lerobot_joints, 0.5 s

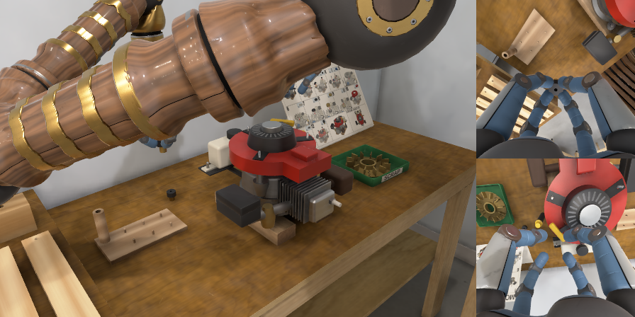R joints 32 107 -104 104 103 -72 22, 659 -85 1066, 0 0 -100, 70 72 0, 48, tips 0 -34 178, 33 0 178, 0 33 178, -33 0 178. L joints 61 67 -76 121 76 -113 152, 576 293 1047, 0 0 -100, 12 -99 0, 19, tips 0 20 177, 19 0 178, 0 -19 178, -20 0 178. Torso joints 368. Base. Camera -173 508 1373, 79 -41 -45, -48 -88 -4
{"right_j1.pos": 32.5, "right_j2.pos": 106.8, "right_j3.pos": -104.1, "right_j4.pos": 104.3, "right_j5.pos": 103.3, "right_j6.pos": -72.4, "right_j7.pos": 21.9, "right_grip.pos": 24, "right_thumb_x.pos": 0.0, "right_thumb_y.pos": -34.1, "right_thumb_z.pos": 178.4, "right_index_x.pos": 32.7, "right_index_y.pos": 0.0, "right_index_z.pos": 177.9, "right_middle_x.pos": 0.1, "right_middle_y.pos": 33.2, "right_middle_z.pos": 177.8, "right_ring_x.pos": -33.2, "right_ring_y.pos": -0.4, "right_ring_z.pos": 177.7, "left_j1.pos": 60.7, "left_j2.pos": 67.1, "left_j3.pos": -76.4, "left_j4.pos": 121.4, "left_j5.pos": 76.1, "left_j6.pos": -112.8, "left_j7.pos": 151.8, "left_grip.pos": 10, "left_thumb_x.pos": 0.0, "left_thumb_y.pos": 19.6, "left_thumb_z.pos": 177.4, "left_index_x.pos": 19.1, "left_index_y.pos": 0.1, "left_index_z.pos": 178.1, "left_middle_x.pos": -0.1, "left_middle_y.pos": -19.0, "left_middle_z.pos": 177.8, "left_ring_x.pos": -19.7, "left_ring_y.pos": 0.4, "left_ring_z.pos": 177.8, "t1.pos": 368.1, "forward.pos": 0.0, "left.pos": 0.0, "turn_left.pos": 0.0}

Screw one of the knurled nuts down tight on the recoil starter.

{"right_j1.pos": 38.8, "right_j2.pos": 104.3, "right_j3.pos": -107.3, "right_j4.pos": 97.0, "right_j5.pos": 102.5, "right_j6.pos": -71.6, "right_j7.pos": 15.8, "right_grip.pos": 13, "right_thumb_x.pos": 0.0, "right_thumb_y.pos": -20.7, "right_thumb_z.pos": 174.0, "right_index_x.pos": 15.9, "right_index_y.pos": 0.0, "right_index_z.pos": 171.6, "right_middle_x.pos": 0.1, "right_middle_y.pos": 16.9, "right_middle_z.pos": 171.5, "right_ring_x.pos": -17.9, "right_ring_y.pos": -0.4, "right_ring_z.pos": 171.4, "left_j1.pos": 60.7, "left_j2.pos": 67.2, "left_j3.pos": -76.2, "left_j4.pos": 121.1, "left_j5.pos": 76.4, "left_j6.pos": -112.9, "left_j7.pos": 151.6, "left_grip.pos": 2, "left_thumb_x.pos": 0.0, "left_thumb_y.pos": -3.0, "left_thumb_z.pos": 162.8, "left_index_x.pos": -15.8, "left_index_y.pos": -1.5, "left_index_z.pos": 153.1, "left_middle_x.pos": 0.2, "left_middle_y.pos": 14.5, "left_middle_z.pos": 153.9, "left_ring_x.pos": 14.4, "left_ring_y.pos": 1.9, "left_ring_z.pos": 153.8, "t1.pos": 367.0, "forward.pos": -0.1, "left.pos": -0.1, "turn_left.pos": 0.0}
